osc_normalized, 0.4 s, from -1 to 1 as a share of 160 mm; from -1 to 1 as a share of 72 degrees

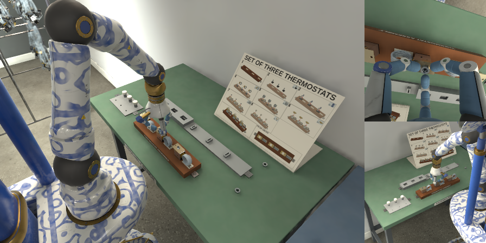R 357 184 915, 0 0 -100, 10 100 0, 23, tips 0 -19 132, 17 10 132, -17 10 132. Base. Camera 124 -490 1559, 34 68 -65, 89 -46 -2

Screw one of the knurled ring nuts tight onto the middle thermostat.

[0.001, 0.001, -0.002, 0.001, -0.003, 0.623, 0.68, 0.000, 0.000, 0.000, 0.000, 0.000, 0.000, 0.000, 0.000, 0.000, 0.000, 0.000, 0.000]
